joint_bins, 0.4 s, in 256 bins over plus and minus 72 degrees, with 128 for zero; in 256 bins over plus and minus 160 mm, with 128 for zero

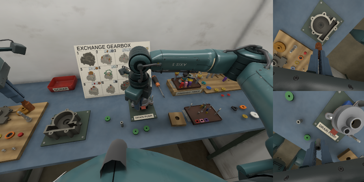R joints 89 28 -88 112 -90 92 33, 384 -61 995, -1 1 -100, 78 -63 -1, 12. L joints 107 71 -89 113 -78 103 -22, 391 328 1101, 1 0 -100, -91 -42 -1, 5. Torso joints 424. Base. Head -9 45. Camera 110 -12 1355, 70 -11 -70, -15 -99 0

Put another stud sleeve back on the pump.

130 142 131 116 131 132 85 0 128 128 128 128 128 128 128 0 128 128 128 128 128 128
